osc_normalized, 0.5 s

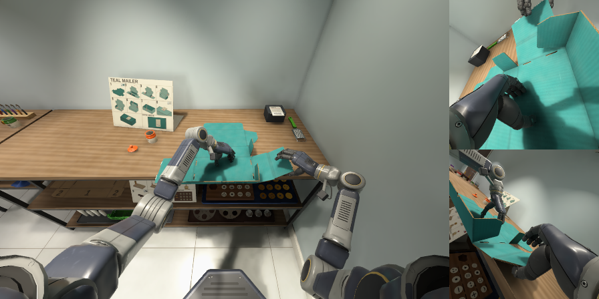R 534 -257 79, 47 44 -76, 55 52 65, 62, tips 16 7 124, 21 85 125, 4 84 125, -12 85 122, -28 87 109. L 605 1 17, 1 0 -100, -44 90 0, 58, tips 17 -11 124, 21 -83 125, 3 -83 125, -12 -85 122, -27 -87 109. Base. Head 0 45. Camera 111 -1 596, 71 0 -70, 0 -100 0

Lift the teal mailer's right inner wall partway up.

[0.023, 0.456, 0.416, -0.161, 0.162, 0.181, -0.23, 0.000, 0.007, 0.006, 0.000, 0.000, 0.000, 0.000, 0.000, 0.000, 0.000, 0.000, 0.000, 0.000, 0.000, 0.000, 0.000, 0.000, 0.000, 0.000, 0.000, 0.000, -0.22, 0.000, 0.000, 0.000, 0.000, 0.000, 0.000, 0.000, 0.000, 0.000, 0.000, 0.000, 0.000, 0.000, 0.000, 0.000, 0.000, 0.000, 0.000, 0.000, 0.000]
